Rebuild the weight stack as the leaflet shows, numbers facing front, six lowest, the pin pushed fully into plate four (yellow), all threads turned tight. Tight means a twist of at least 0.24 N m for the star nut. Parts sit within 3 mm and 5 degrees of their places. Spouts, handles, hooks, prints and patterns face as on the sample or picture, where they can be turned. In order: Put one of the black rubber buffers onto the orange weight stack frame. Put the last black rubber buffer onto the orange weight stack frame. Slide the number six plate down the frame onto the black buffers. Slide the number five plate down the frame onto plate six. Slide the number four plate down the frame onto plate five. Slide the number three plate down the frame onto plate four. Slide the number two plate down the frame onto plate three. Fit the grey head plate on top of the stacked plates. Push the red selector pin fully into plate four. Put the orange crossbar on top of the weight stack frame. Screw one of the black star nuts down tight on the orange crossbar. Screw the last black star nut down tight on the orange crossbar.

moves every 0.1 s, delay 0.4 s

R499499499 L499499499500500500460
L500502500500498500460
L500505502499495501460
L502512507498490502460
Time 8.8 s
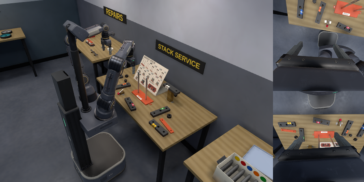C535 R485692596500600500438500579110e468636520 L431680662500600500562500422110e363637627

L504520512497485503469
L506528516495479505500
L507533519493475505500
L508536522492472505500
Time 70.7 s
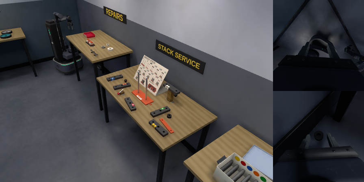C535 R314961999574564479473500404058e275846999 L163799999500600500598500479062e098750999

R506509498
R505506499
R503503499
hold
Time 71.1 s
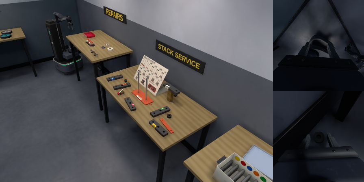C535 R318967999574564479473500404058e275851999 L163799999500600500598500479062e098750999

hold
R500499500500500500479
hold
hold
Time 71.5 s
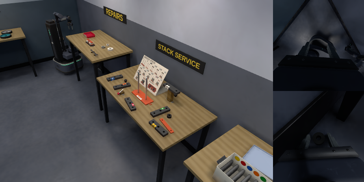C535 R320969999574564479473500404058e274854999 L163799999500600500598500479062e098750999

hold
hold
hold
hold
hold
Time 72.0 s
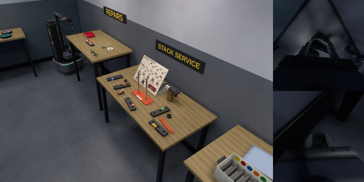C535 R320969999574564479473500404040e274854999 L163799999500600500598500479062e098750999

R497493501
R493485502
R488473503500501500500
R485464504500503500500
R481461503501510501500
R478462502501519503500
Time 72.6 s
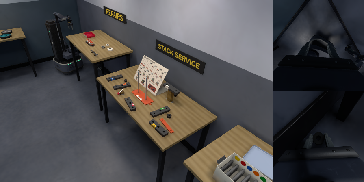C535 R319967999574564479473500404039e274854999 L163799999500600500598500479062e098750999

R476464501501525504500
R474464500502529504500
R474466500503530503500
R472466502503532503500
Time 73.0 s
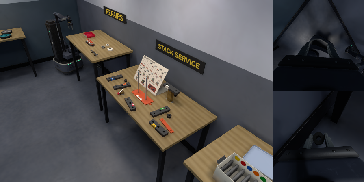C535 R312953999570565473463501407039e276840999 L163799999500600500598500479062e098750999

R471466503503532503500e500460488
R470466504504531503500
R470466505504531502500
R468465506503532502500
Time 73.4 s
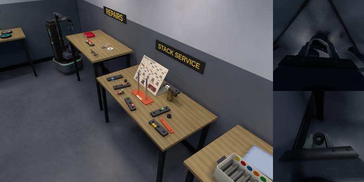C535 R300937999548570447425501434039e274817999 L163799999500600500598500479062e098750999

R468466507503531502500
R467465509503531501500
R465465510503532500500
R465465511503531500500
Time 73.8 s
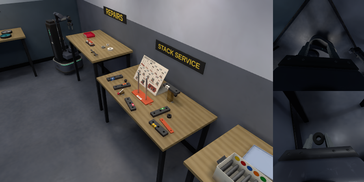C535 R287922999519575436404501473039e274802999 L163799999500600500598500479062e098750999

R464464513502532500500
R462464515502532500500
R462466516502531500500
R462465516501531500500
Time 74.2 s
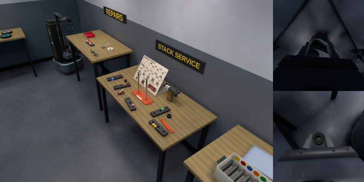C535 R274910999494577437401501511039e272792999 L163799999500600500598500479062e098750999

R462464517501532500500e485473475
R463465518501531499500
R464465519501532499500
R465465522501532499500
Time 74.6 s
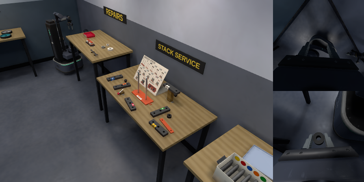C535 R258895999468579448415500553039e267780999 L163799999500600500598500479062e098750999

R468465525501532500500
R470467528500532501500
R473469532500531501500
R475469536500532501500
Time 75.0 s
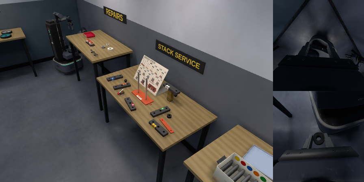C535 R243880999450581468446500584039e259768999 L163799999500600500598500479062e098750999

R479470539500531502500
R482471543501531503500
R485472547501531503500
R488473551502531504500
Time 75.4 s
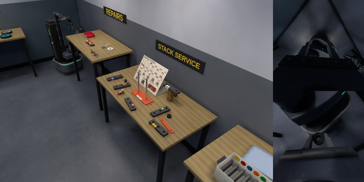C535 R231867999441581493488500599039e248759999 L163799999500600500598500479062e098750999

R491475554503530504500
R493476556503531504500
R494476557503530504500
R495477555504529503500
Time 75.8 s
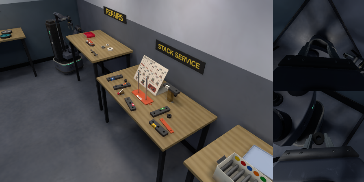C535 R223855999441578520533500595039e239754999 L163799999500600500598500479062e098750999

R496479548504526502500
R497482540503522502500
R499487528503515501500
R500492517502509501500
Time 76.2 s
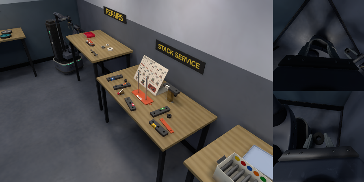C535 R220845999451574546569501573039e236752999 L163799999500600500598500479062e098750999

R500495508501505500500
R500498503
R500499500501500500500
hold
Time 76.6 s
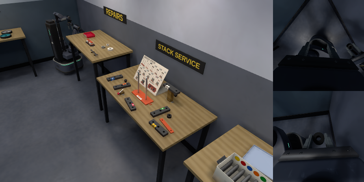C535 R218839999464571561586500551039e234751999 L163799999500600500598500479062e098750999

hold
hold
hold
hold
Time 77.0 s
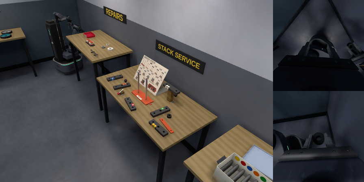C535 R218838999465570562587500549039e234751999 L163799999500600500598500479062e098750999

R500500499
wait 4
R500496500 L500497499
R500493500e501494499 L500493499e500493500
R500489499e502489500 L500489499e500488500
R500487499e502485501 L499486499e500485500
R499483499e500484500 L499483499e500484500
R499480500e500481500 L499480500e500481500
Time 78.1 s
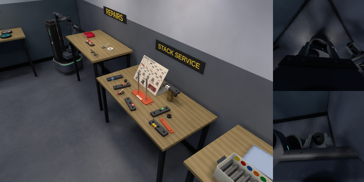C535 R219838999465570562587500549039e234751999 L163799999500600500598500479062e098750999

R499477500e499479499 L500478500e500479500
R500474500e498478498 L500475499e501478501
R500473499e498478497 L500474499e500478500
R500476499e499478499 L500476499e500479500
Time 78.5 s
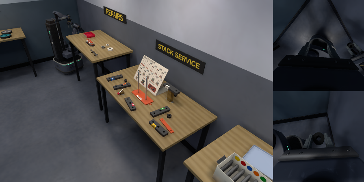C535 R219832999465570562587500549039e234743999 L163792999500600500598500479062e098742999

R500477500e499478500 L499477499e500478500
R499478500e500479500 L499478499e500479500
R499479499e500479500 L499478500e500479500
R500479499e500479500 L500478499e500479500
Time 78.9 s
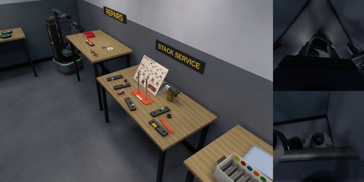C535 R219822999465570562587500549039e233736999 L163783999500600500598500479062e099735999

R500479499e501479500 L500479499e500479500
R500479499e500479500 L500480499e500479500
R500479500e500479501 L499480499e500479500
R499478500e500479500 L499478499e500479500
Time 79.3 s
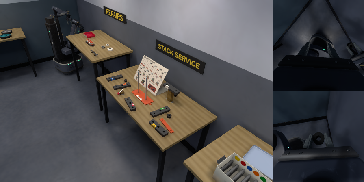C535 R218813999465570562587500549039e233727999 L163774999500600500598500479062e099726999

R500479499e500479500 L500478500e500479500
R500479499e500479500 L500479499e500479500
R499479499e501479500 L500480499e500479500
R499477500e500479500 L499477499e500479500
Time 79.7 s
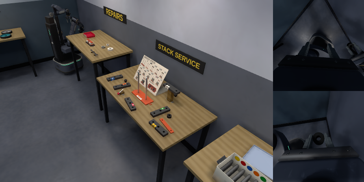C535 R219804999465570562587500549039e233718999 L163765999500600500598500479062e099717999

R500477500e500479500 L499477499e500479500
R500478499e500479500 L499478499e500479500
R500479499e500479500 L500479499e500479500
R499479499e500479500 L500479499e500479500
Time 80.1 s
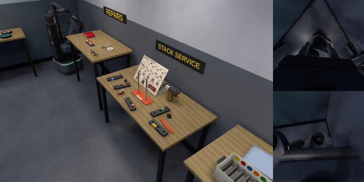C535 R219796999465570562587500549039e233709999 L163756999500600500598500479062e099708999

R499479500e500479500 L500479500e500479500
R500479499e500479500 L499479499e500479500
R500478499e500479499 L499478499e500479500
R500478499e500479500 L499478499e500479500
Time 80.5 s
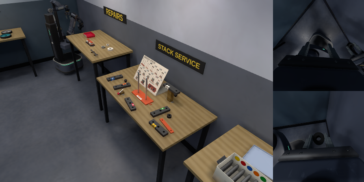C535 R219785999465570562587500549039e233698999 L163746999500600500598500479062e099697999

R499479499e500479500 L500479499e500479500
R499478499e500479500 L500479499e500479500
R499478499e500479500 L500478499e500478500
R500478500e500479500 L499478499e500479500
